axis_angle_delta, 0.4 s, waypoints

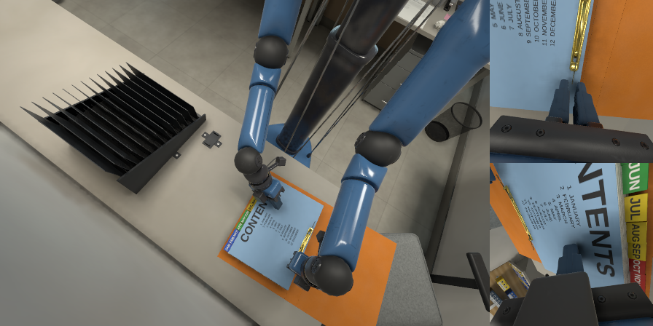R 461 197 45, -11 64 -76, 10 -75 -65, 0. L 571 361 60, 1 0 -100, -17 98 0, 12. Base. Camera 699 162 760, -34 -19 -92, -69 71 11

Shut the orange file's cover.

right position: 0.0 0.0 -0.3; rotation: -0.97 0.25 -0.02 0.3
left position: -7.0 -1.5 0.1; rotation: -0.01 0.02 1.00 3.6; gripper: 0.0
base: 0.0 0.0 0.0
